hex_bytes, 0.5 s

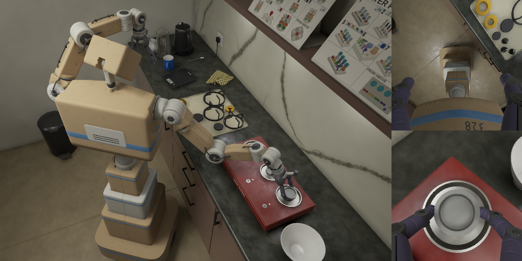R 489 1218 786, 51 82 -25, -43 0 -90, 60, tips 0 -38 146, 0 38 146. L -258 878 1370, 0 100 0, 97 0 -23, 126, tips 0 75 146, 0 -74 147. Base. Camera 1333, 2 72 70, 100 -3 0

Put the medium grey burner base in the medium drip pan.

7B280086D800800800A38800800800800800800800800800800800800000800800800800800800800800800
